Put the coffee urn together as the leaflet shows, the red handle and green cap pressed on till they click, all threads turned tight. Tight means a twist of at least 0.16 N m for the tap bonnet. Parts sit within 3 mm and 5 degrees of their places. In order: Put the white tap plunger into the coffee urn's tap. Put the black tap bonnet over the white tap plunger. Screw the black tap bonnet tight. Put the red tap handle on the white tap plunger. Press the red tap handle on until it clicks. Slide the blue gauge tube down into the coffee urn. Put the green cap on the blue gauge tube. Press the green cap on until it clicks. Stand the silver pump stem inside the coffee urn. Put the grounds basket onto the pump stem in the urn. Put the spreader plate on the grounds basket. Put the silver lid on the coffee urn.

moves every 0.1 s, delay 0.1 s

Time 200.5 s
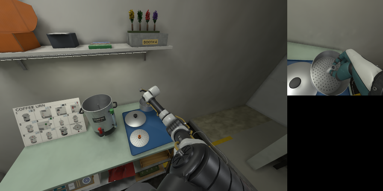C535 R509643424480598503513499599006t517531625i518560626m507545563r490543556l478542551e546610323 E454535

R463446485
R462447484
R461448484
R461450483
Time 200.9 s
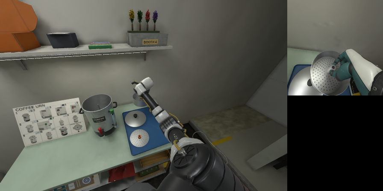C535 R495623419479598503513500599006t517531625i518560626m507545563r490543556l478542551e537609326 E454535

R459451482
R457454481
R455457480
R452461479500500499500
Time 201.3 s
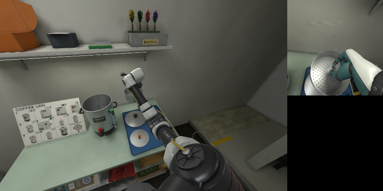C535 R479606413479598503512500599006t517531625i518560626m507545563r490543556l478542551e520606328 E454535

R450466477
R447472475
R446477474
R444483473
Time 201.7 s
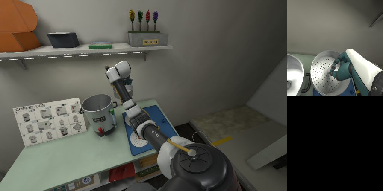C535 R461595404480598503513500599006t518531625i518560626m507545563r490543556l478542551e498600325 E454535

R443488473
R442493472
R443497472
R444501472500500500500
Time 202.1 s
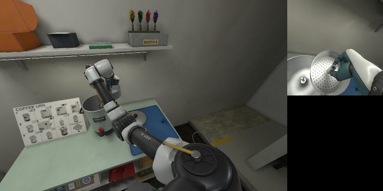C535 R442591396481598503512500599006t518531625i518560626m507545563r490543556l478542551e480595317 E454535

R447505473
R458509478
R471513484
R486517492
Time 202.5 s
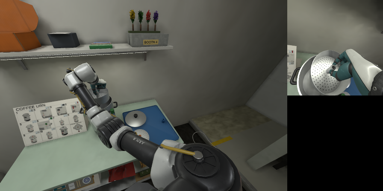C535 R421594386481598503513500599006t518531625i518560626m507545563r490543556l478542551e469591308 E454535

R496519496
R500513499
R501505498
R500498498
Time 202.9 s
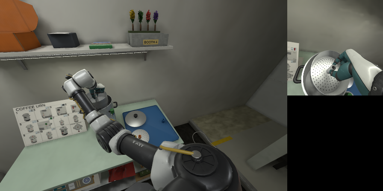C535 R418601385481598503512500599006t518531625i518560626m507545563r490543556l478542551e468594305 E454535

hold
hold
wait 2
R501498499
R501499499
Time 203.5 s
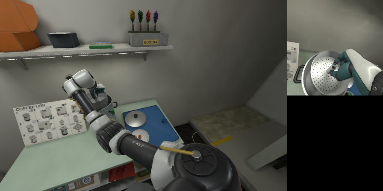C535 R418601385481598503512500599006t518531625i518560626m507545563r490543556l478542551e469594305 E454535

hold
R500498499
hold
hold
R500499498t502518494i501483494
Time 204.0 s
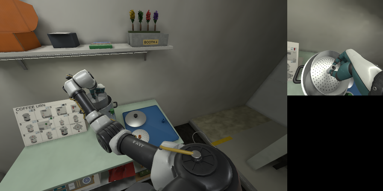C535 R418601385481598503512500599006t518531625i518560626m507545563r490543556l478542551e469594305 E454535

R501501498500500499500
R501503497
R501504497
R500504498
